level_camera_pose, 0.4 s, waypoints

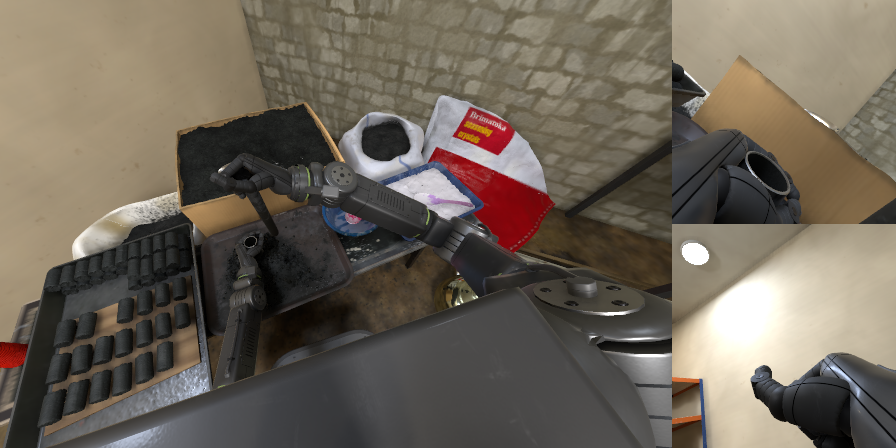R -178 257 218, -73 8 -68, -55 -66 51, 0, tips 51 56 84, 17 34 55, 6 33 56, -8 26 54, -15 22 67. L -235 599 354, 44 11 89, 89 6 -45, 0, tips 13 -34 101, 17 -44 102, 3 -42 102, -10 -45 102, -23 -48 91. Base. Camera 682, 0 84 55, 100 0 0
R456564304427508432445434551000t500500500i500500500m500500500r500500500l500500500 L441650339544511589589506455000t500500500i500500500m500500500r500500500l500500500 B500500500

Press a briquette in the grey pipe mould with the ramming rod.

R435557312415499448455451575000i500501500m500502497r500501499l500500499 L441652339544511589589506455000t503478490i499512496m500502500r500502500l500500501
